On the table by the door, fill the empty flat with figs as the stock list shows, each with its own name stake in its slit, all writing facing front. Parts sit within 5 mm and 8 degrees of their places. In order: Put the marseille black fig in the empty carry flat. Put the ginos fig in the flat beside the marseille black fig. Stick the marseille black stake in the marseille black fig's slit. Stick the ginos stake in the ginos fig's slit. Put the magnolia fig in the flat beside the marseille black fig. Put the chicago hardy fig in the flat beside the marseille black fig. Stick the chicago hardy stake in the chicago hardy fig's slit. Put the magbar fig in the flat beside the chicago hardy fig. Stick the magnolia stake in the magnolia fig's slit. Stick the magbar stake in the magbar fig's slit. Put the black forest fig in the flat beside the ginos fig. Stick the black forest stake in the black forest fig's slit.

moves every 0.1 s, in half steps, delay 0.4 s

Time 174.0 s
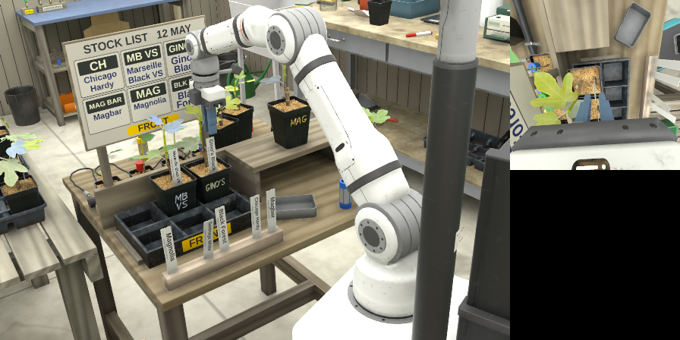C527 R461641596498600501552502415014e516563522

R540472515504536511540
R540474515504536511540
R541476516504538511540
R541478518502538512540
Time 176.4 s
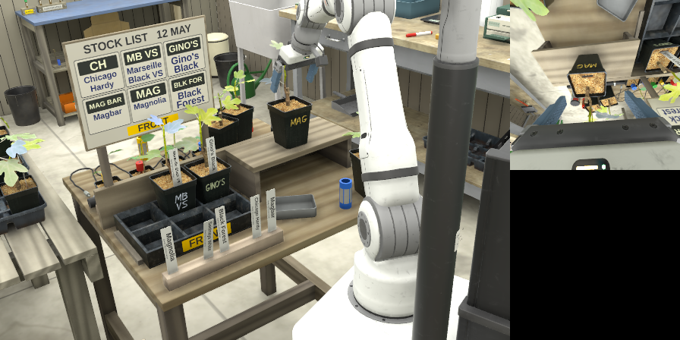C527 R517625626476589539415500447110e547550515

R500500500
hold
hold
R499508503
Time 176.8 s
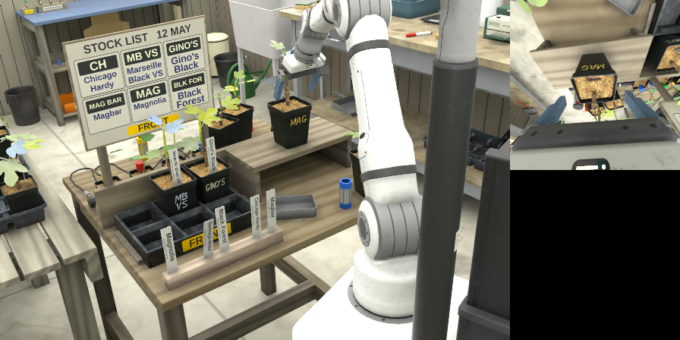C527 R517632631476589539415500448110e546553520

R496516508
R492530513
R489540518
R487546519
R490544520
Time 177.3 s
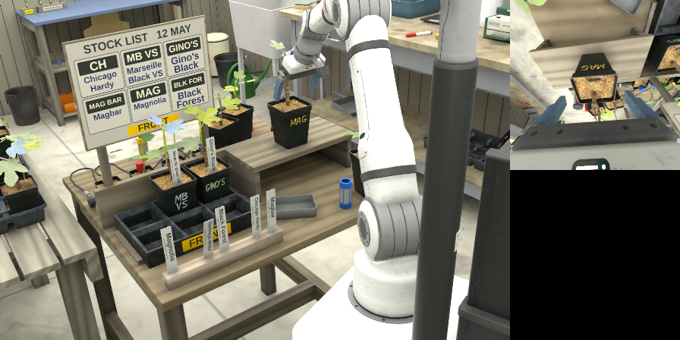C527 R517633631476589539415500448110e546553521

R490534516
R495524510
R497512505
hold
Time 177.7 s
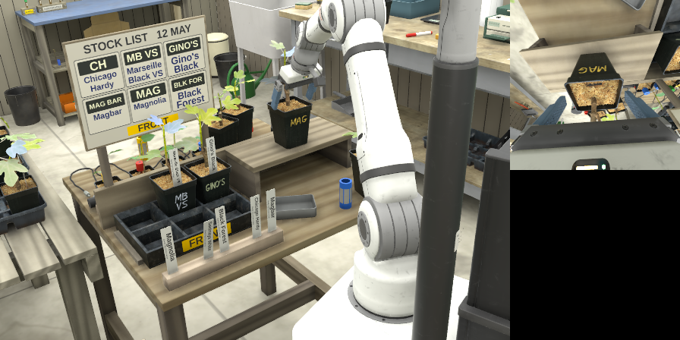C527 R515641635476589539415500448110e545557525

hold
R499498498500500500495
hold
R500500500500500500495
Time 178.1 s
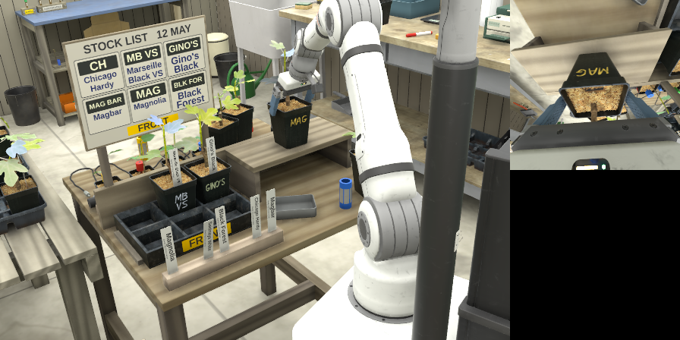C527 R514645637476589539415500448110e544559529

R500500500500500500495
R500500500500500500495
R500500500500500500495
hold
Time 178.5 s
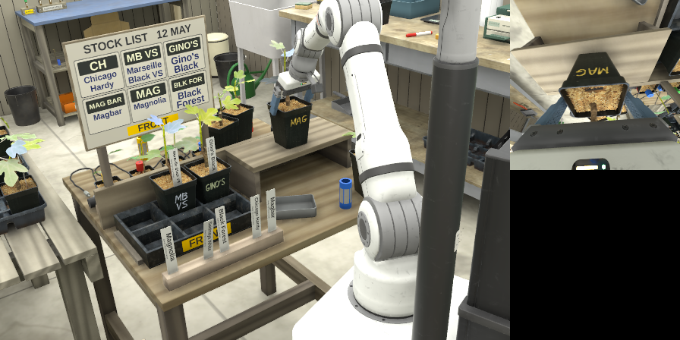C527 R514645637476589539415500448103e544559529

hold
R500500500500500500495
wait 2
R500488500
R499474496
R489448485
R477430467
R460426441
R448440422
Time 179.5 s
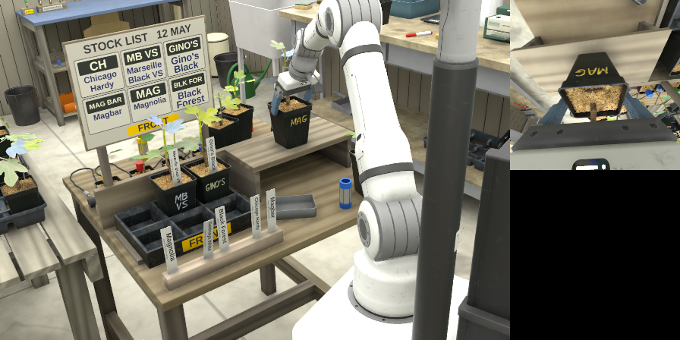C527 R514645637476589538415500448099e544559529

R437460407501498502500
R433478402
R433494402500498500500
R431502402
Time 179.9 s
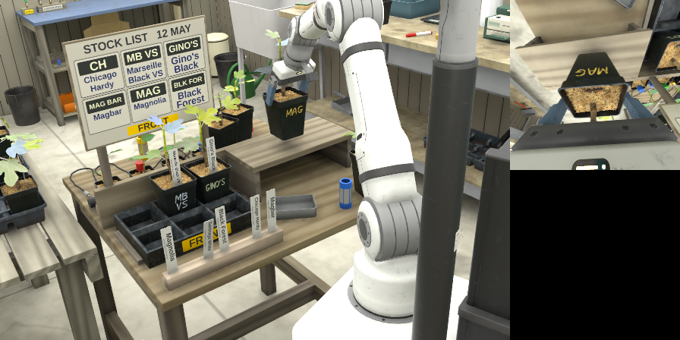C527 R510634631477589538415500448099e543554522

R430508405500498500500
R427510408
R426514410501498502500
R420516412500496500500
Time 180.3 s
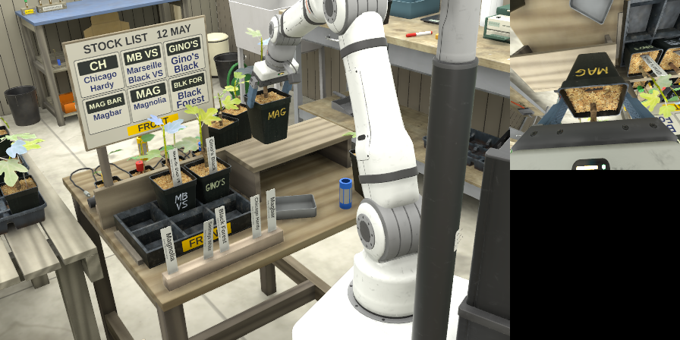C527 R497630612476589538415500447099e541547507

R419520416
R417522421
R416530426
R413538431501498502500
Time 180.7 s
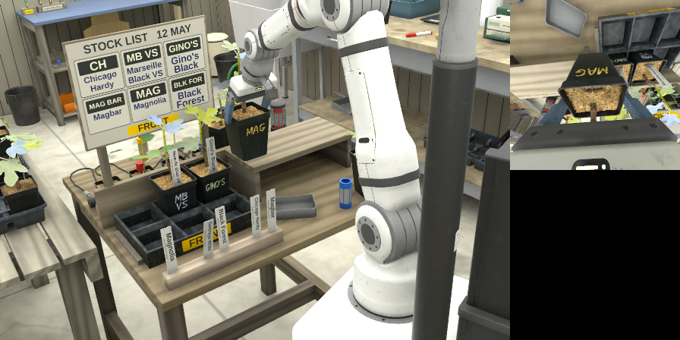C527 R482633593476589538416500446099e539544497

R418550438
R424562444
R443566459
R460566473
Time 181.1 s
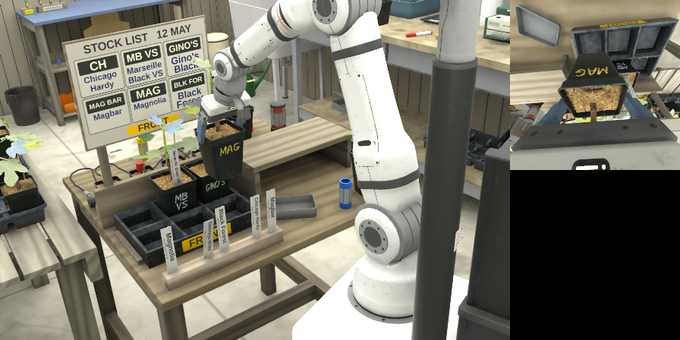C527 R465639577475589538416500445099e534544493

R481552487
R494534494
R501512497
hold
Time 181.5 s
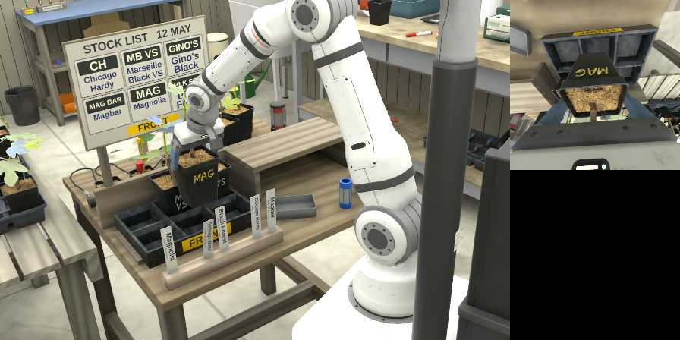C527 R450651566474589538417500445099e524547495

R502494499
hold
hold
R502504499502500499500
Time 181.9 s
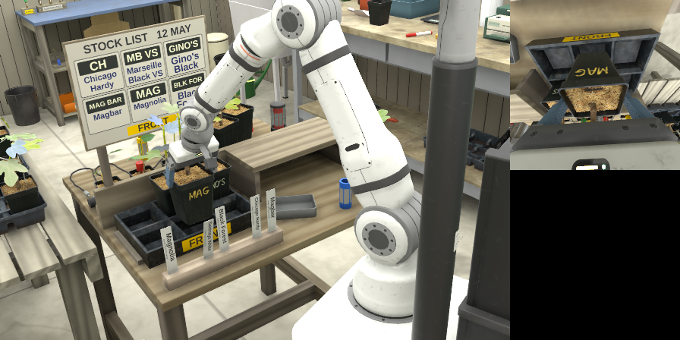C527 R447660564474589537417499444099e519550498

R501516497
R503532497
R501538497
R503538497
R501532497
R501528497
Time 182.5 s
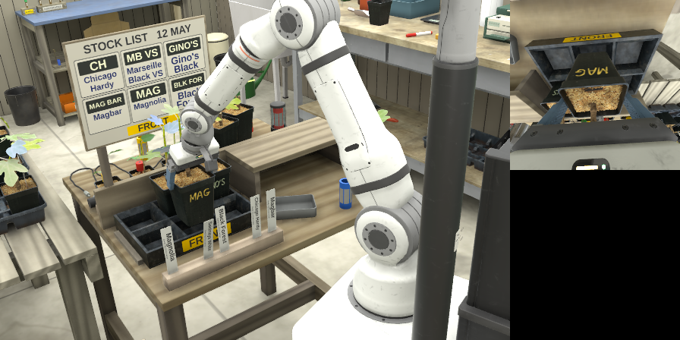C527 R447662565475589538417500445099e518550498

R502524499500500500510
R502514499500500500508
hold
R501500497
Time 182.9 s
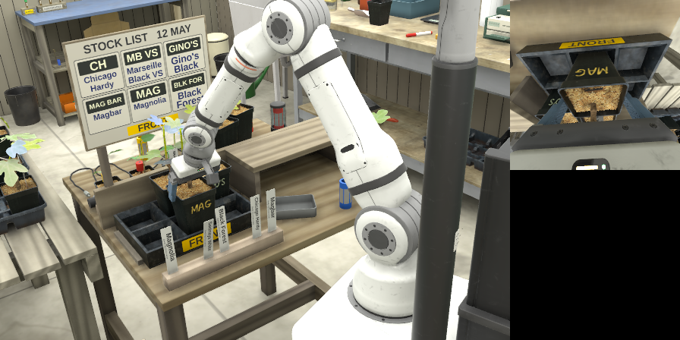C527 R447670564475589538417500444099e514553501

hold
hold
hold
R505490494
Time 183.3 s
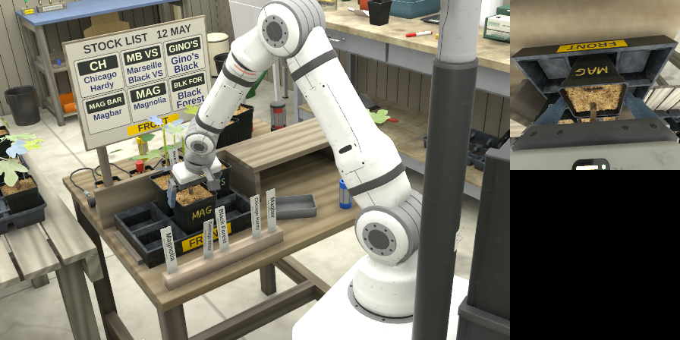C527 R447674564475589538417500444107e513554503

R510476491
R522456483
R538442480500498500500
R565436481
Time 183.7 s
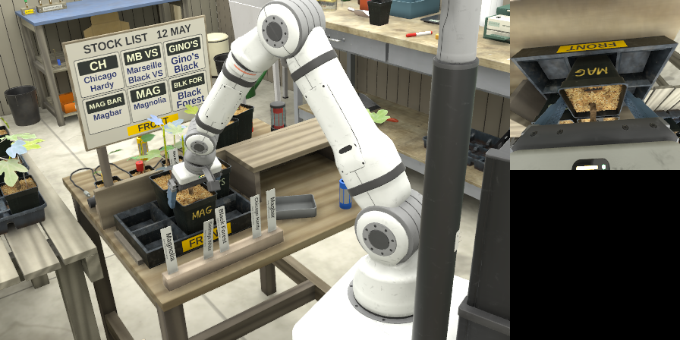C527 R447674564475589538417500444107e513554503

R588440487500496500503
R604448492500494500500
R608454497500494500500
R611460501498494501500
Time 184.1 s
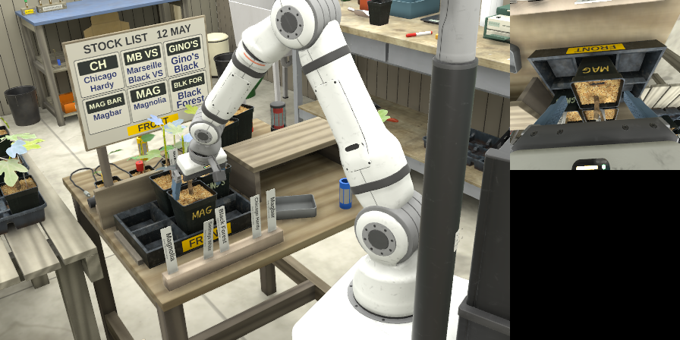C527 R453665561474589538417500444107e519550498

R613466504497492499500
R614472508499492498500
R615476512499492498500
R616476514500494500500
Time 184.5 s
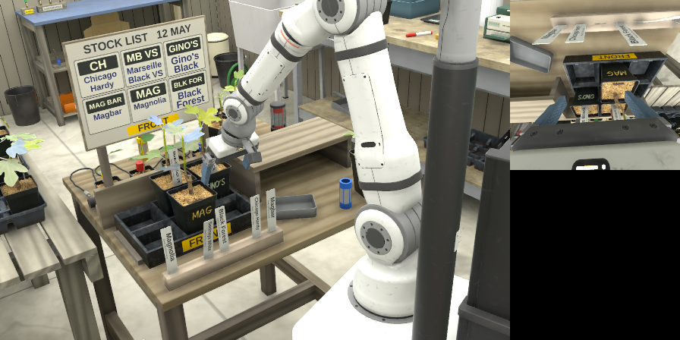C527 R474654560473589537419500441110e536542488

R616474514500494500500
R615474512501494497500
R613474513501494497500
R602478512
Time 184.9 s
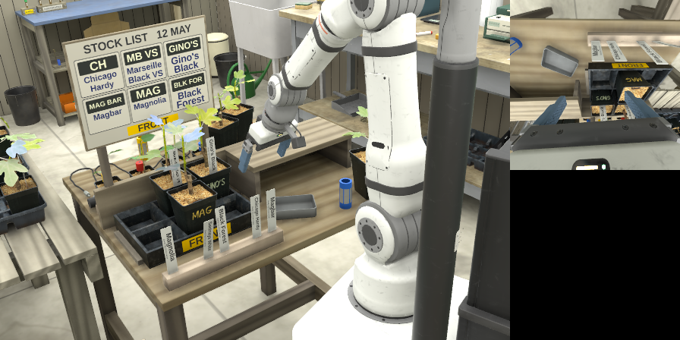C527 R496649562471589535423499437110e549539479

R587480508
R563484505
R541490504
R520496502
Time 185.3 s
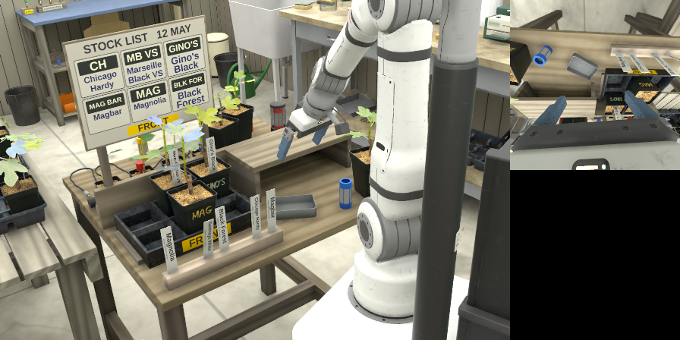C527 R519643564469589535425500434110e554539470

hold
hold
hold
B500500502
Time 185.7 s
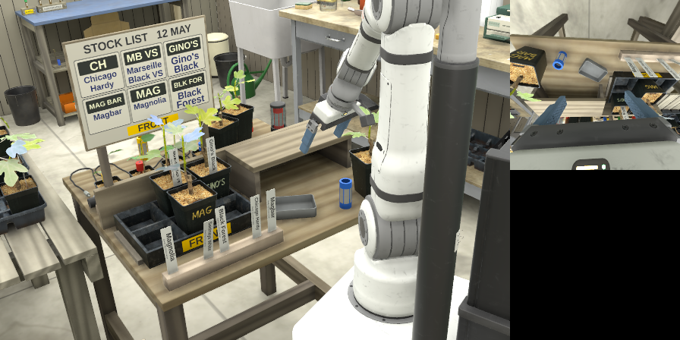C527 R530641565470589534425500434110e555539467

B499500506
B497500514
B495500525
B493500535
B492500546
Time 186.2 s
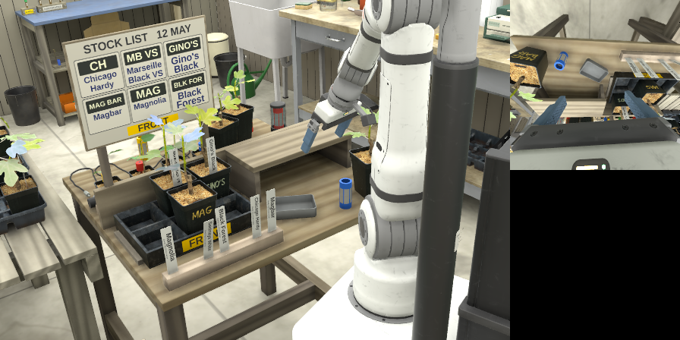C527 R531641565470589534425500434110e555539467

B490500555
R499500498 B489500564
B487499574
B486499584
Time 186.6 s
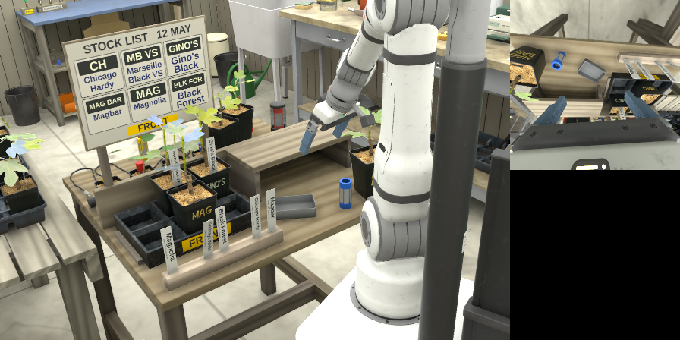C527 R529641563469589533427500431110e556539465

B485499592
R498500501 B484498600
B483498606
B483498611
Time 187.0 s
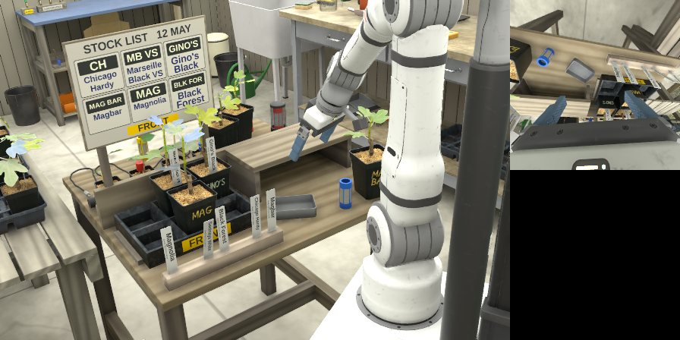C527 R521641555465589530435500424110e559539462

R499500498 B481496616
B481496622
B481496625
B480495627
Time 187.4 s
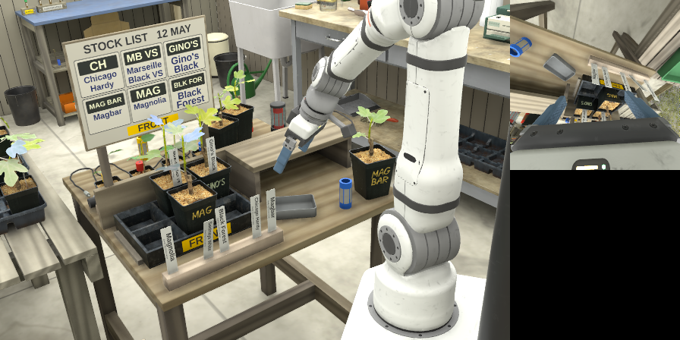C527 R509641542461589523451500413110e564539457

B479493627
B481496623
R494500494500498500500 B482496622
B478490610
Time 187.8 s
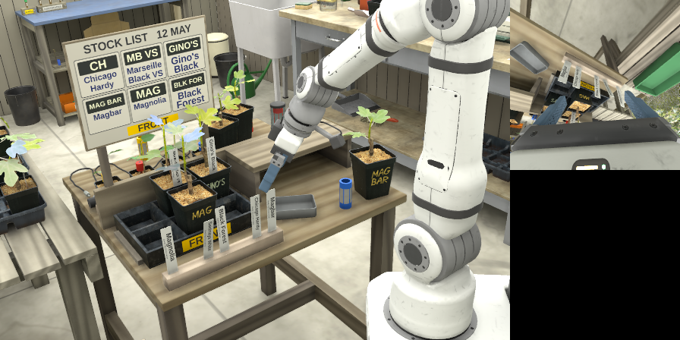C527 R498641521456589513472500404110e571539451

B480495596
B482498593
R496500489 B481492586
B483495580
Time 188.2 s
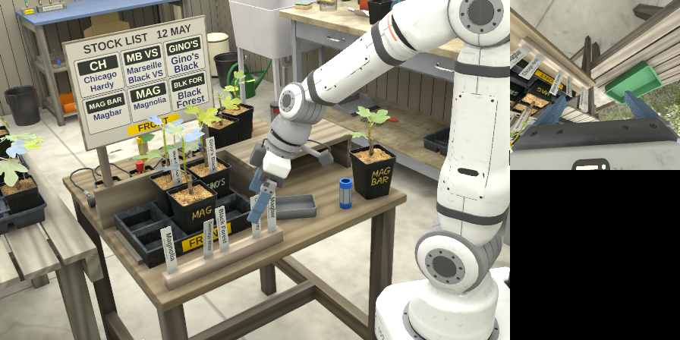C527 R488641491455589500503501400110e581539448

R500500500 B486498578
R498500486502502499500 B485493574
B486494569
B489497563
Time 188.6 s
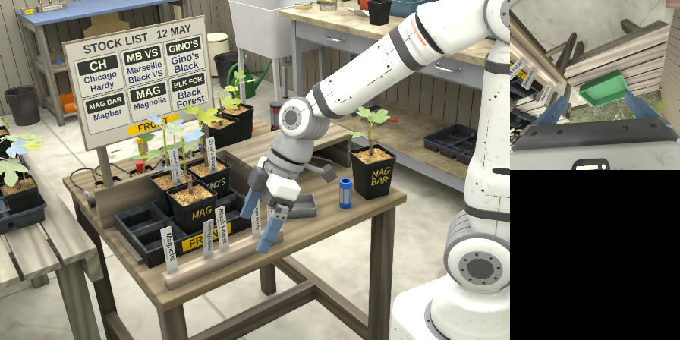C527 R491641469456589488528500404110e590539449

B490494560
B490493554
B493495549
R501500491 B493494543
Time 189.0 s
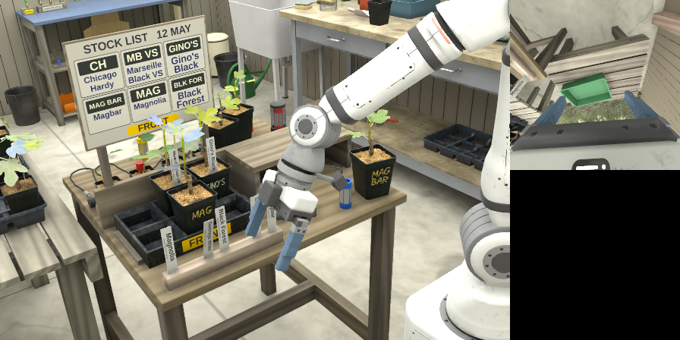C527 R496640452459589479545500411110e597539449

B494493534
B496493526
B498493518
R498502501
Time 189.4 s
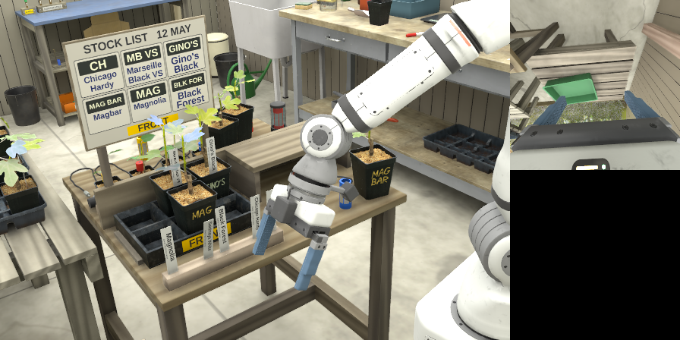C527 R502640438462589475556500417110e602539450

hold
hold
hold
hold
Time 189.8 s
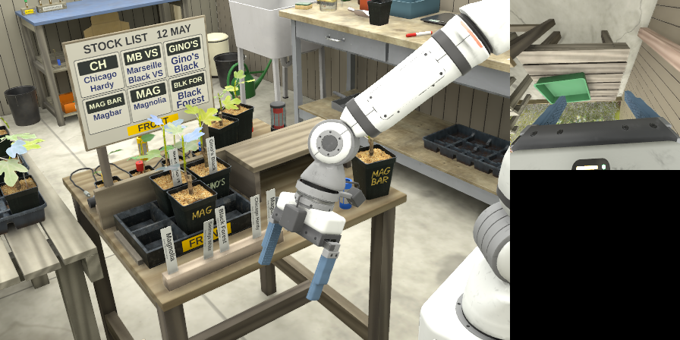C527 R504640433464589472561500421110e604539451

hold
hold
hold
B500500500
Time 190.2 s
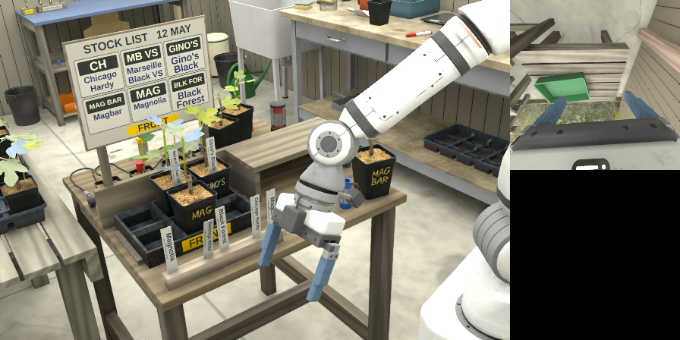C527 R504641433464589472562500421110e604539451

B499500501
B496500502
B493500504
B490500506
B488500508
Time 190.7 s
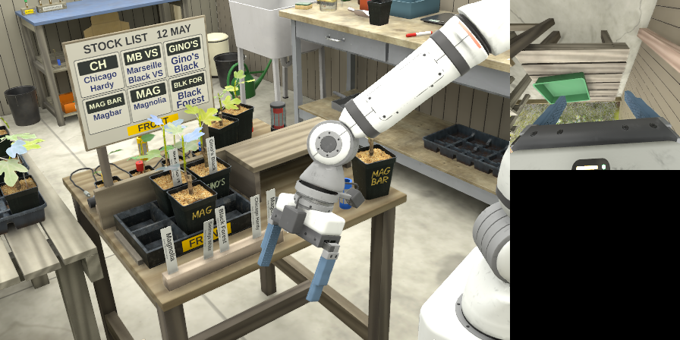C527 R504641433464589472562500421110e603539451

B486500510
B484500511
B481500513
B479500515
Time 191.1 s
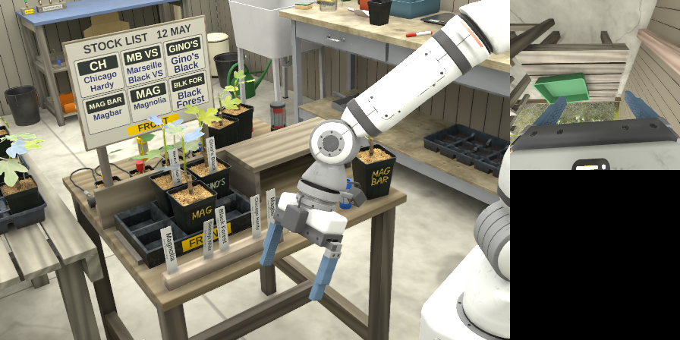C527 R505641433464589472562500422110e605539452

B476501517
B474500520
B471500522
B469500525
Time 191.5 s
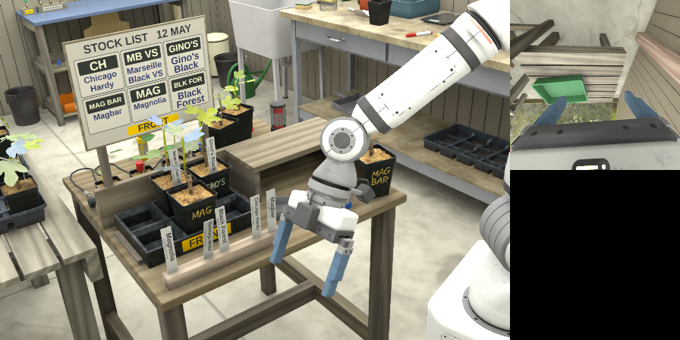C527 R510641435465589471564500424110e609539457

B467500526
B465500528
B463500531
B460500533
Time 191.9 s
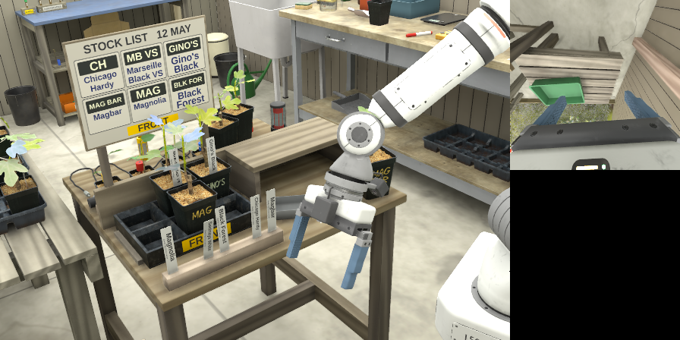C527 R518641439466589469568500427110e616539465

R500500500 B458499536
B456499539
B454499542
B452498542
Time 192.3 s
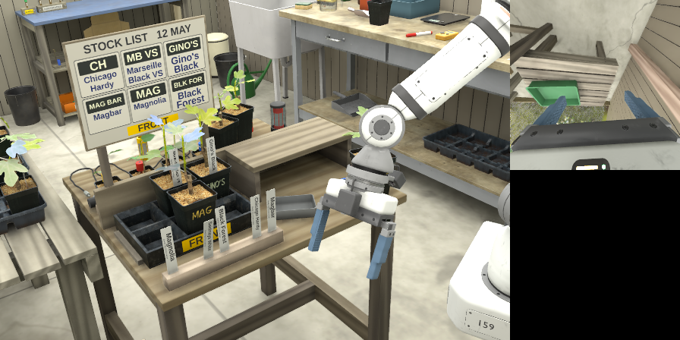C527 R529641444468589467572500431110e625539476

B451498545
R502500499 B449498546
B448497547
B446496549
